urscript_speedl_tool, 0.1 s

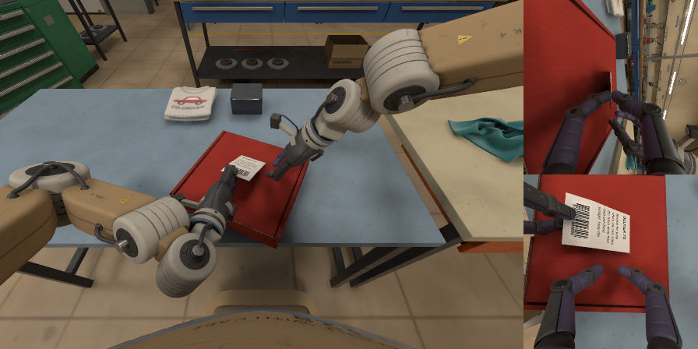R 31 385 319, -46 87 20, 40 0 92, 21, tips 0 -19 146, 0 19 146. L -66 375 288, 16 34 93, 14 -94 32, 0, tips 0 7 145, 0 -5 145. Base. Head 0 52. Camera 486, 0 79 61, 100 0 0

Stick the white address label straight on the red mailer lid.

speedl(in_tool([0.000, 0.000, 0.000, 0.00, 0.00, 0.00]), a=5) # right
rq_move(212) # right
set_thumb([0.000, 0.000, 0.000]) # right
set_index([0.000, 0.000, 0.000]) # right
speedl(in_tool([0.003, -0.019, 0.002, 0.23, 0.00, 0.04]), a=5) # left
rq_move(255) # left
set_thumb([0.000, 0.000, 0.000]) # left
set_index([0.000, 0.000, 0.000]) # left
set_base([0.000, 0.000, 0.00])
set_head([0.00, 0.00])
